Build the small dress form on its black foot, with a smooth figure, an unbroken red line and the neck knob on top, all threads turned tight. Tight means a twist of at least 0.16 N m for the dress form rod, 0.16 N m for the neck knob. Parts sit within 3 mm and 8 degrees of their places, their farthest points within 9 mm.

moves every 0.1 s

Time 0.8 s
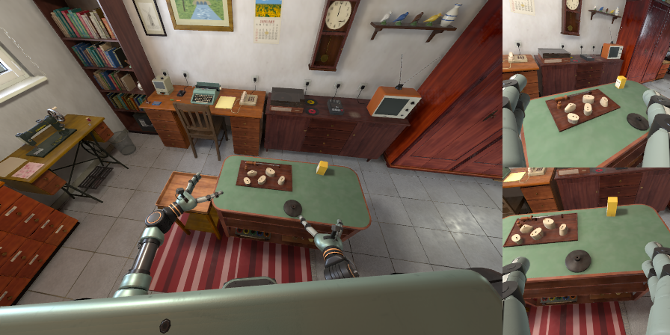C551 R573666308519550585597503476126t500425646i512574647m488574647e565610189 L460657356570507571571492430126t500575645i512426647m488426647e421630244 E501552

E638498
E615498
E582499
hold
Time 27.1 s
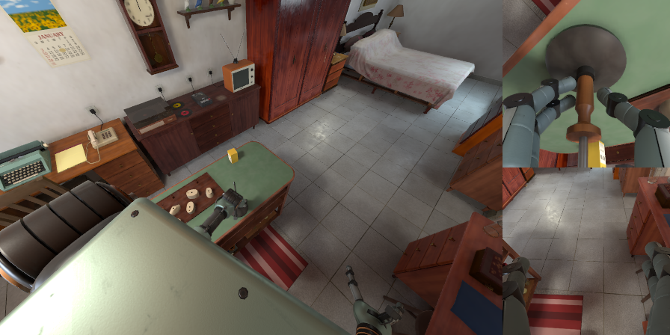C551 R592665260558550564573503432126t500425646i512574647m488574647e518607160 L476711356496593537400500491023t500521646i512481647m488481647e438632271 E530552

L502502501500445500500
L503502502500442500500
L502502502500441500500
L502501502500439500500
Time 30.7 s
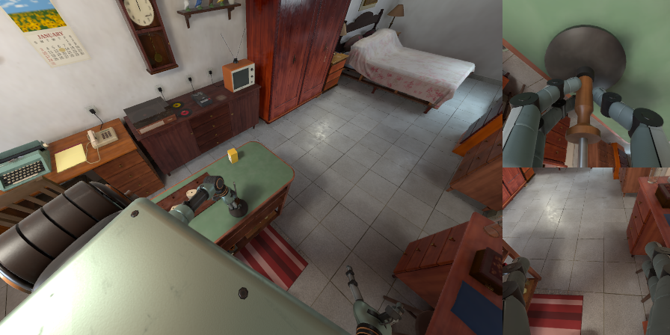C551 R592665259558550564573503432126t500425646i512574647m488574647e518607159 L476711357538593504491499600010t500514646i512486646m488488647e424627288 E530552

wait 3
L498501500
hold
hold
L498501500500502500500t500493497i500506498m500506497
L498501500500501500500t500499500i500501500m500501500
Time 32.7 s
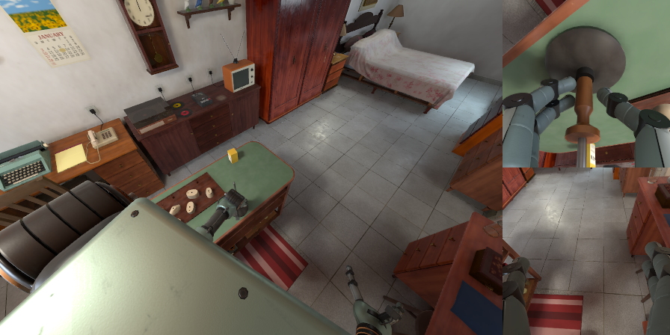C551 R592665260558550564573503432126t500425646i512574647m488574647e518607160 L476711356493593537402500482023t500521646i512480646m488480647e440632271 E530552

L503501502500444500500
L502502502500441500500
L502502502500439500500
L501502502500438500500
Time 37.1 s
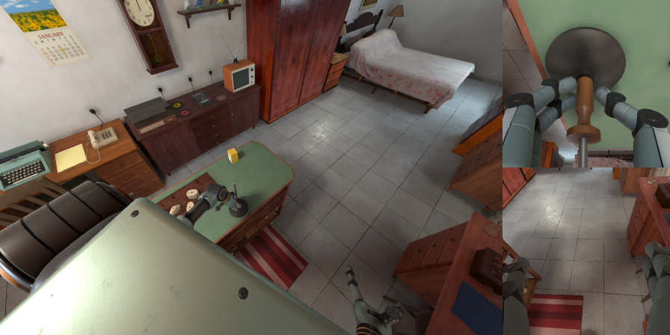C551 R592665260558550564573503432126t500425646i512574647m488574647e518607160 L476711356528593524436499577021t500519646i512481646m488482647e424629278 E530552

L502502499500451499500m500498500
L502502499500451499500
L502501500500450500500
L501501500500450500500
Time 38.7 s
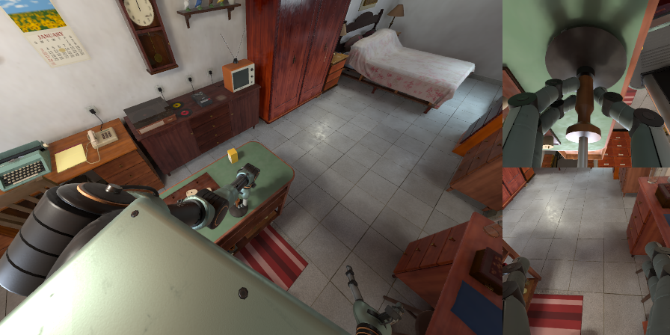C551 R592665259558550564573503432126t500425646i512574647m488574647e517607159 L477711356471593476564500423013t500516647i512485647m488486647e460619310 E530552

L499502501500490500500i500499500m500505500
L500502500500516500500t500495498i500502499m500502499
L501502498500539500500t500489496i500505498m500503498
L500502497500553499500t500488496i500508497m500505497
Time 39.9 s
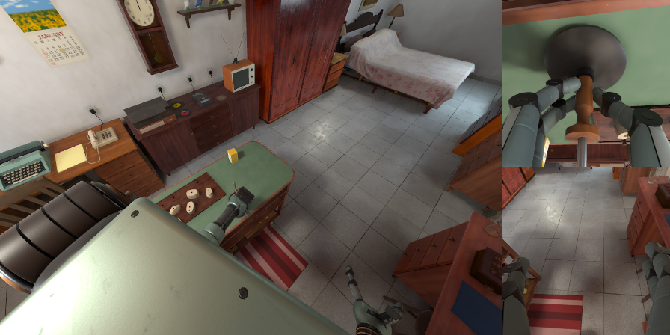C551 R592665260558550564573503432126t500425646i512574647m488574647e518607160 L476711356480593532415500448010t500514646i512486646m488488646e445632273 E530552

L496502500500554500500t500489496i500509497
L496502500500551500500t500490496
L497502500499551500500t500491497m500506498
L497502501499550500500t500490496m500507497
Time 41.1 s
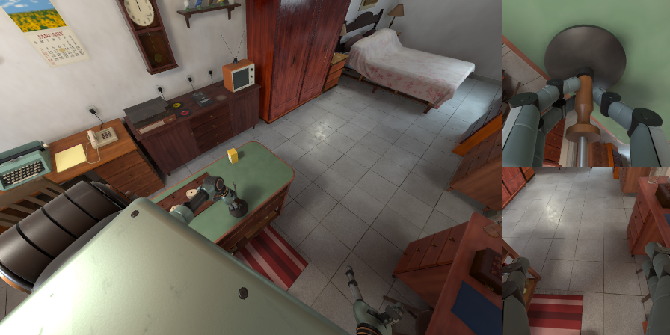C551 R592665259558550564573503432126t500425646i512574647m488574647e518607159 L476711357538593505489499599010t500514646i512486646m488488647e424627288 E530552

Lt500488495i500510496m500508496
Lt500487494
Lt500489496i500509497m500507497
L498502500500501500500t500495498i500504499m500503499
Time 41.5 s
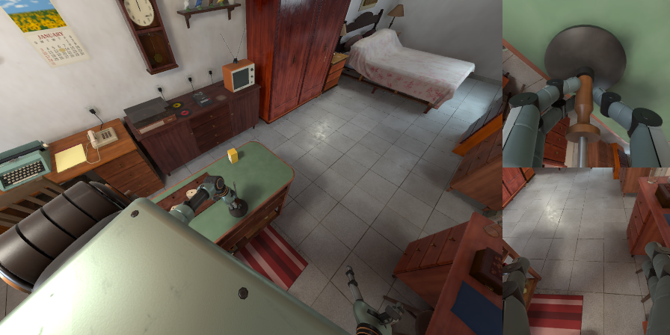C551 R592665259558550564573503432126t500425646i512574647m488574647e518607159 L476711357537593504491499600010t500514646i512486646m488488646e424627288 E530552

L498502500500502500500t500501500i500499500m500499500
L498502499500493500500t500502500i500498500m500498500
L498502499500479500500t500503500i500497500m500497500
L498502497500466500500t500504500i500496500m500496500
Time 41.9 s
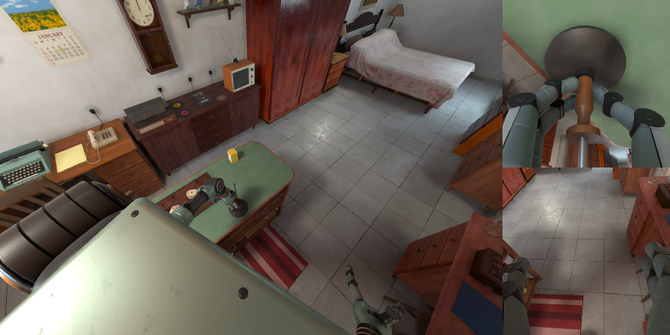C551 R592665259558550564573503432126t500425646i512574647m488574647e518607159 L475711357536593510474499596016t500517646i512483647m488485647e423628286 E530552

L499502497500458500500t500505500i500495500m500494500
L500502497500453500500t500503499i500498500m500494500
L501501499500451499500m500497500
L502501499500452499500
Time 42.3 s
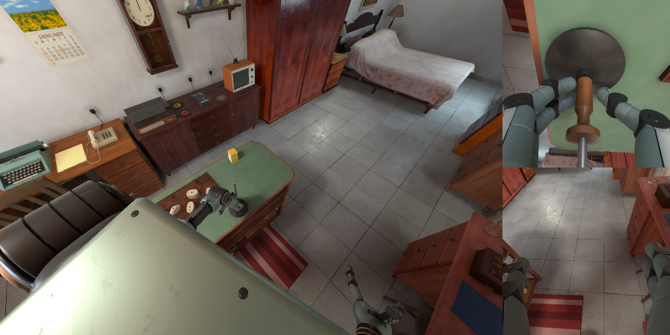C551 R592665260558550564573503432126t500425646i512574647m488574647e518607160 L476711356524593528425499567023t500521646i512480647m488480647e425630276 E530552

L502502499500452500500m500501500
L502502500500452500500
L502502500500450500500
L502502500500449500500
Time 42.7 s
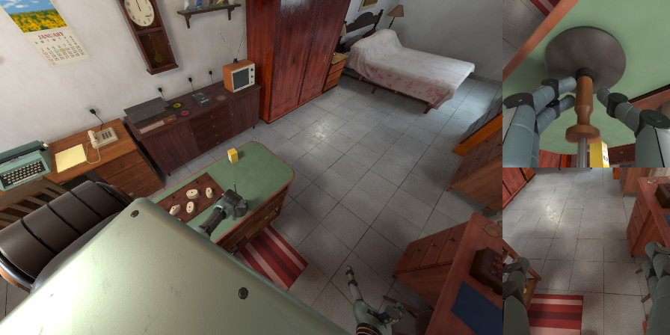C551 R592665260558550564573503432126t500425646i512574647m488574647e518607160 L476711356501593537400500504023t500521645i512481647m488481647e436632271 E530552

L502502500500447500500
L502501501500443500500
L502501502500443500500
L503502503500440500500
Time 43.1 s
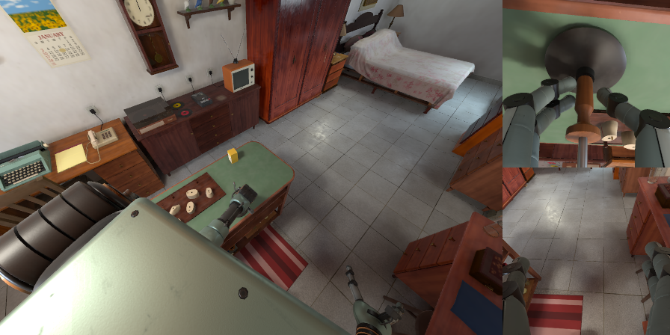C551 R592665260558550564573503432126t500425646i512574647m488574647e517607160 L476711356475593527426500433023t500521645i512481647m488481647e450632277 E530552

L502502503500438500500
L501501503500439500500
L500501503500439500500t500499500i500502500m500502500
L499502503500438500500t500495500i500505500m500505500
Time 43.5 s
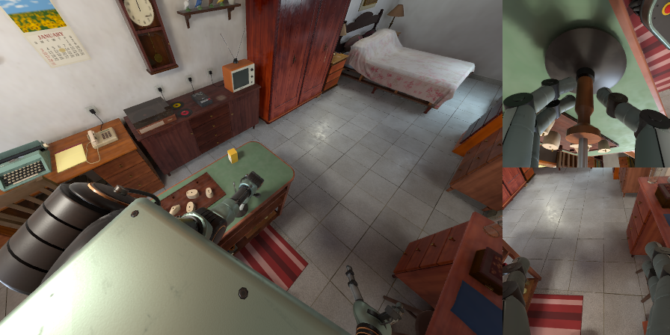C551 R592665259558550564573503432126t500425646i512574647m488574647e517607160 L477711356463593494515500401021t500520645i512482647m488482647e459626296 E530552

L498502504500437500500i500505500m500505500
L498502503500447500500t500496500i500505500m500505500
L498501503500459500500t500495500i500505500m500505500
L499502501500484499500t500499500i500502500m500505500
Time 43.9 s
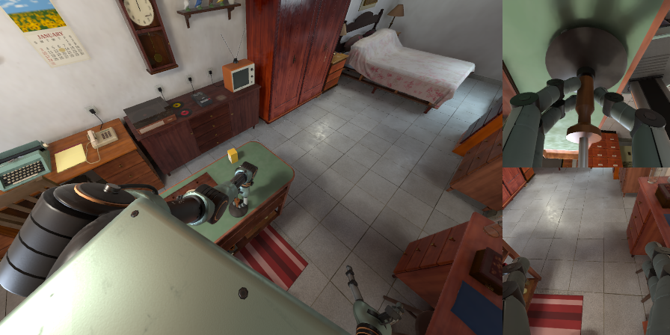C551 R592665259558550564573503432126t500425646i512574647m488574647e518607159 L477711356474593472574500433013t500516646i512486647m488487647e460618312 E530552

L499502500500510499500t500499500m500501500
L500502498500535500500t500494497i500504498m500503498
L501502497500551500500t500490496i500507497m500505497
L500502496500560500500
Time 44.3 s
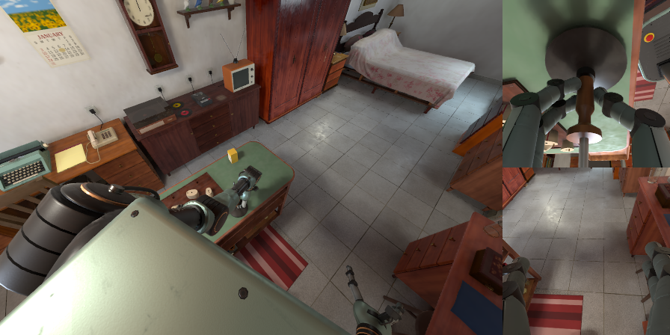C551 R592665259558550564573503432126t500425646i512574647m488574647e517607159 L477711356464593488530499405011t500515645i512487647m488488646e460622305 E530552

L499502496500562500500t500491497i500508497m500506498
L498502497500562500500t500490496i500509497m500507498
L497502497500563500500t500489495i500510496m500508497
L497502497500562500500
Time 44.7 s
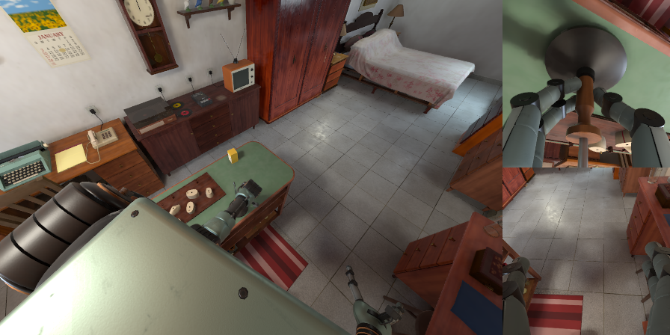C551 R592665259558550564573503432126t500425646i512574647m488574647e517607160 L476711356469593520445500416010t500515645i512487647m488488646e455630285 E530552

L496502498500561500500
L496502498500557500500t500490496m500507497
L496502499500556500500t500489496m500508497
L496502500500555500500
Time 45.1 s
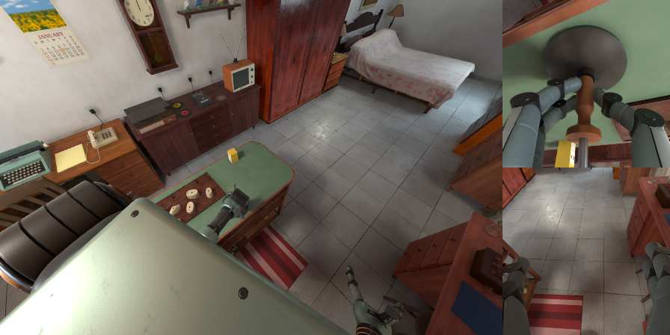C551 R592665259558550564573503432126t500425646i512574647m488574647e518607160 L476711356493593537402500481010t500515645i512487647m488488646e442632271 E530552

L496502500500553500500
L496502500500551500500t500490496i500509497m500507497
L496502501500550500500m500508497
L496502501499549500500t500489495i500510496
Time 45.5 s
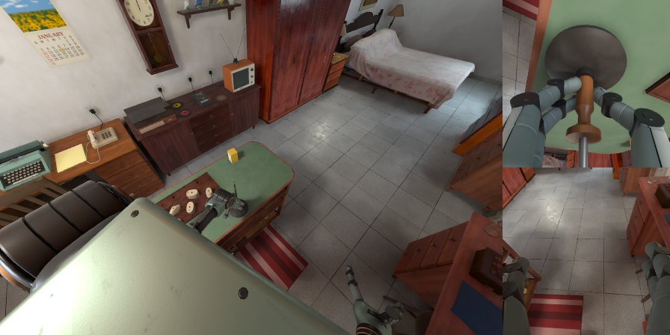C551 R592665259558550564573503432126t500425646i512574647m488574647e518607160 L476711356519592533413499550010t500515645i512487647m488488646e429631272 E530552

L497502502499549500500
L497502502499549500500
L497502502500548500500t500490496
L498502502500543500500
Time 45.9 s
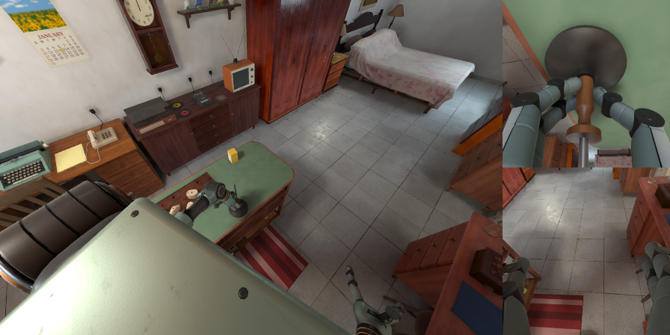C551 R592665259558550564573503432126t500425646i512574647m488574647e518607159 L476711356535593514464499593010t500515645i512487646m488488646e423628281 E530552

L498502502500538500500t500489496
L498501502499526500500
Lt500492497i500507498m500505498
L498502500500503500500
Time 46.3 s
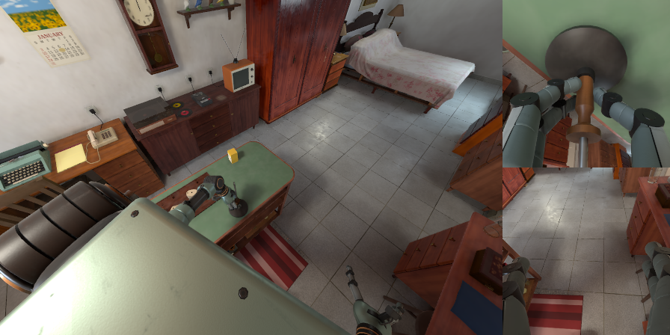C551 R592665259558550564573503432126t500425646i512574647m488574647e518607159 L476711357537593503493500600010t500515645i512487647m488488646e424627289 E530552

hold
Lt500491497i500508497m500506498
L498502500500501500500t500496499i500504499m500503499
L498502501500502500500t500500499i500499500m500499500
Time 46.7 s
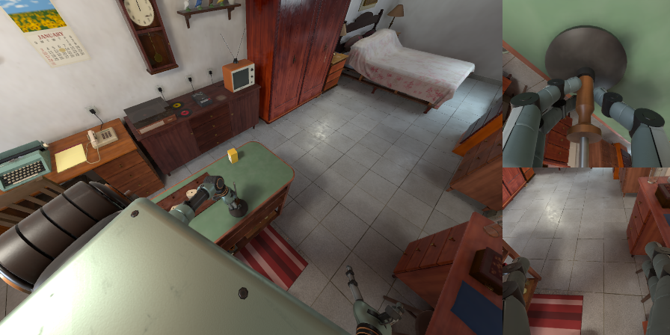C551 R592665259558550564573503432126t500425646i512574647m488574647e518607160 L476711357537593503494499600011t500515646i512486647m488488647e424627289 E530552

L498502500500495500500t500501500i500498500m500498500
L498502499499482500500t500503500i500497500m500497500
L498502498500469500500t500504500i500496500m500497500
L499502498500459500500t500504500i500495500m500494500
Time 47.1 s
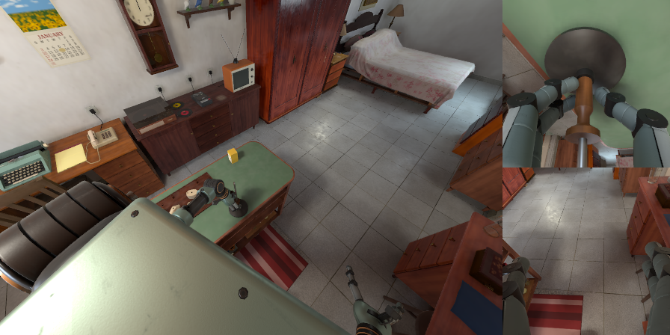C551 R592665259558550564573503432126t500425646i512574647m488574647e518607159 L475711356534593514464499593018t500519646i512483647m488484647e423628285 E530552

L500502497500454500500i500497500
L501502498500452499500t500501500
L502502498500452499500m500499500
L502502499500451500500
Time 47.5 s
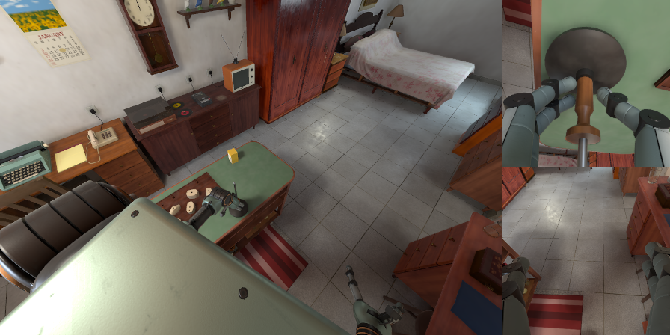C551 R592665259558550564573503432126t500425646i512574647m488574647e518607160 L476711356519593532414500551023t500521646i512481647m488480647e426630274 E530552

L502502499500451500500
L502501500500450500500
L501501500500448500500
L502502500500446500500
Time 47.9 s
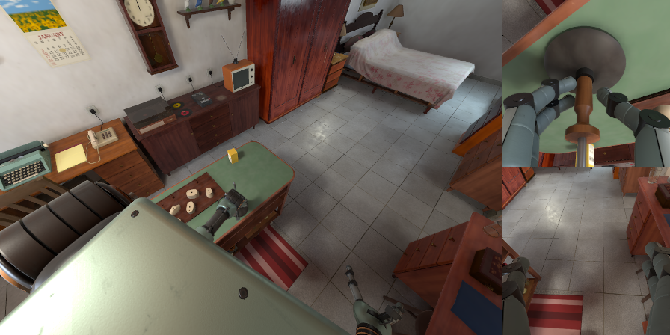C551 R592665260558550564573503432126t500425646i512574647m488574647e518607160 L476711356493593537402500481023t500521646i512481647m488480647e439632271 E530552

L503502501500445500500
L503502502500442500500
L502502502500440500500
L501502503500439500500
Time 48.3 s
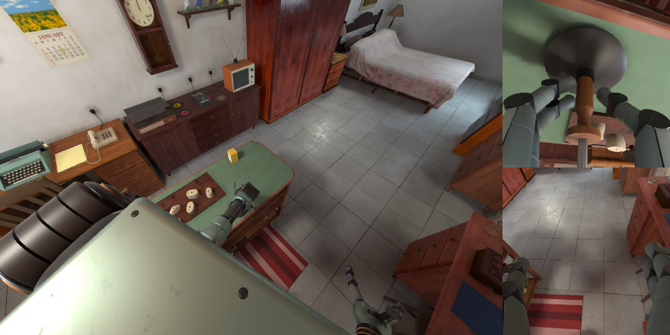C551 R592665259558550564573503432126t500425646i512574647m488574647e517607160 L476712356468593520447500415023t500521646i512481647m488480647e452631281 E530552

L501501503500438500500
L500501504500437500500
L500501503500437500500t500495500i500506500m500506500
L499501504500438500500
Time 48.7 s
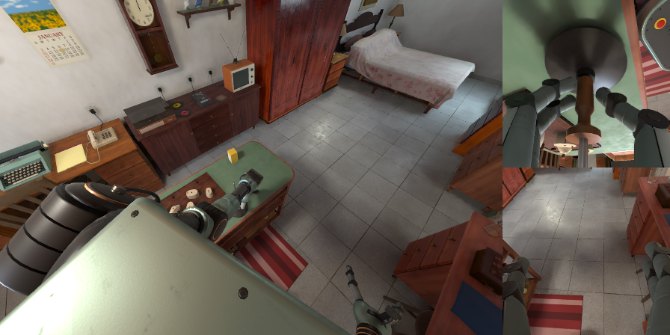C551 R592665259558550564573503432126t500425646i512574647m488574647e517607160 L477712356463593492521500402021t500520646i512482647m488481647e460624300 E530552

L498501503500443500500t500495500i500506500m500506500
L497502503500455500500t500495500i500506500m500506500
Lt500499500i500501500m500506500
L499502500500505499500t500498499i500502499m500501499
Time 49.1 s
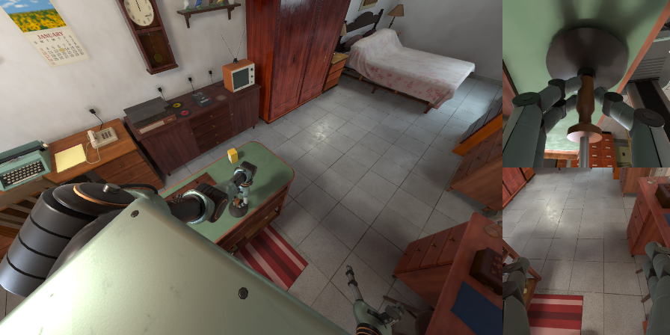C551 R592665259558550564573503432126t500425646i512574647m488574647e518607159 L477711357474593472573500432013t500517647i512487647m488488648e460618313 E530552

L500503498500531499500t500493497i500505498m500503498
L500503497500549500500t500488495i500508497m500506497
L500502496500558500500
L499502496500562500500i500509497m500507498
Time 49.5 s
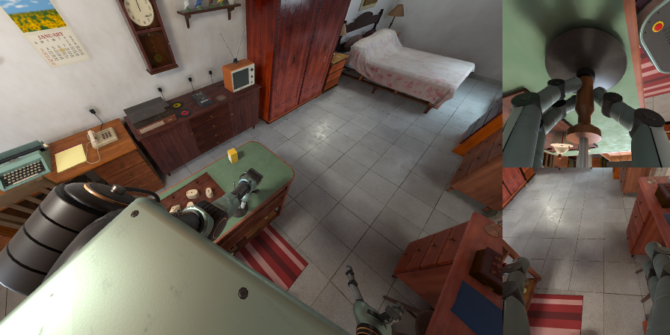C551 R592665259558550564573503432126t500425646i512574647m488574647e517607159 L477711356463593495513500401011t500515645i512487647m488488647e460624301 E530552

L498502497500563500500t500489496i500510496m500508497
L497502497500562500500t500488495i500511495m500509496
L496502497500563500500i500511496
L496502497500561501500m500508497
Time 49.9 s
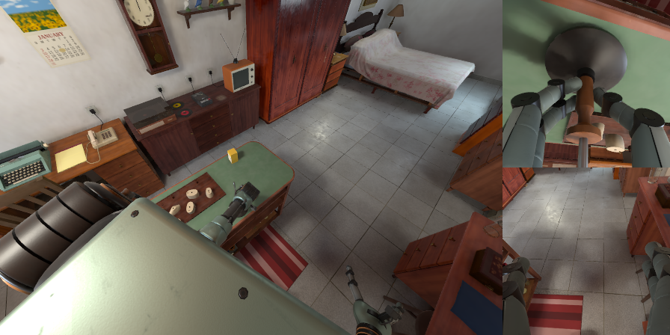C551 R592665259558550564573503432126t500425646i512574647m488574647e517607160 L476711356473593525431500427010t500515645i512487647m488488646e452631281 E530552

L496502498500558501500
L495502499500556500500
L495502500500555500500
L495502500500553500500
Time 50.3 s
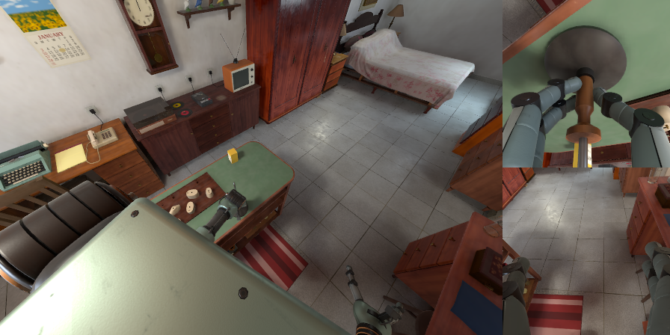C551 R592665259558550564573503432126t500425646i512574647m488574647e518607160 L476711356498593538400499497010t500515645i512487647m488488647e439632271 E530552

L496502501500551500500
L496502501499549500500
L496502502499548500500
L497502502499548500500
